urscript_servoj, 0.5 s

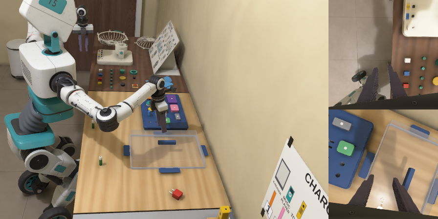R joints 87 83 -72 100 -96 97 30, 435 -499 100, 17 -9 -98, -25 -97 5, 51. L joints 136 72 -118 103 -73 102 102, 400 400 162, 1 0 -100, 95 -31 0, 26. Torso joints 211. Base. Camera -403 -1572 1091, 52 66 -55, 82 -56 10
servoj([1.5110, 1.4413, -1.2558, 1.7506, -1.6731, 1.6871, 0.5314]) # right
rq_move(153) # right
servoj([2.3710, 1.2484, -2.0621, 1.8045, -1.2802, 1.7800, 1.7845]) # left
rq_move(204) # left
set_torso([0.211])
set_base([0.000, 0.000, 0.0000])

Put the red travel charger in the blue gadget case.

servoj([1.4801, 1.6252, -1.2349, 1.5827, -1.7668, 1.6564, 0.5959]) # right
servoj([2.3774, 1.2415, -2.0580, 1.7960, -1.2739, 1.7902, 1.7836]) # left
set_torso([0.206])
